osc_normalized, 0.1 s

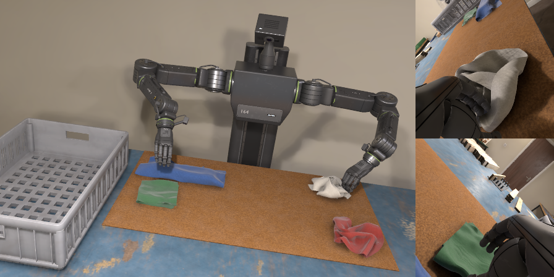R 534 -320 94, 14 3 -99, 97 21 14, 41, tips 12 13 105, 18 66 105, 3 66 105, -11 66 102, -23 68 92. L 396 375 23, 0 -1 -100, -50 87 -1, 31, tips 13 -18 104, 18 -62 105, 3 -63 105, -11 -64 102, -23 -66 92. Base. Camera 1856 -92 807, -91 -6 -41, -11 99 10

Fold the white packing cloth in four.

[0.000, 0.000, 0.000, 0.000, 0.000, 0.000, -0.02, 0.000, 0.000, 0.000, 0.000, 0.000, 0.000, 0.000, 0.000, 0.000, 0.000, 0.000, 0.000, 0.000, 0.000, 0.000, 0.000, 0.002, -0.009, 0.000, 0.000, 0.000, 0.11, 0.000, 0.000, 0.000, 0.000, 0.000, 0.000, 0.000, 0.000, 0.000, 0.000, 0.000, 0.000, 0.000, 0.000, 0.000, 0.000, 0.000, 0.000]
